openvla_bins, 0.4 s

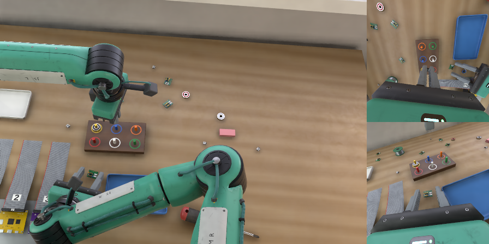R -237 136 978, 17 -46 87, 97 25 -6, 41. L -168 -14 945, -6 46 89, -25 85 -46, 7. Base. Camera 966, 6 -47 -88

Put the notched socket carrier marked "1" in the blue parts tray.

126 130 135 128 130 132 94 128 128 128 128 128 128 1 128 128 128
